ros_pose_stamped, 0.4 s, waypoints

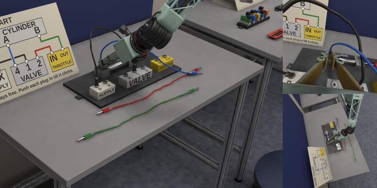R 811 -658 80, -2 -75 -66, -100 0 4, 11. Camera 1991 543 977, -65 -55 -52, -68 73 8
pose: {position: {x: 0.8114, y: -0.6579, z: 0.0804}, orientation: {x: 0.650, y: -0.638, z: 0.279, w: 0.303}}
gripper: {position: 0.0107}

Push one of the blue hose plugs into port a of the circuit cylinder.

pose: {position: {x: 0.8107, y: -0.6605, z: 0.0836}, orientation: {x: 0.649, y: -0.637, z: 0.281, w: 0.306}}
gripper: {position: 0.0280}
